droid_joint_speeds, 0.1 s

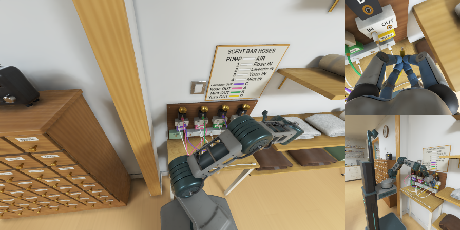R joints -31 111 40 75 -39 38 111, 467 -410 221, 53 -20 -82, -81 -39 -43, 6, tips 0 -14 156, 15 0 157, 0 11 158, -8 0 157. Torso joints 550. Base. Camera 24 153 811, 75 -8 -66, -11 -99 0

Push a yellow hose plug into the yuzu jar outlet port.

[0.81, -0.69, 0.21, -0.43, -0.69, 0.62, 0.04, 1.00, 0.000, 0.000, 0.000, 0.000, 0.000, 0.000, 0.000, 0.000, 0.000, 0.000, 0.000, 0.000, 0.000, 0.000, 0.000, 0.00]
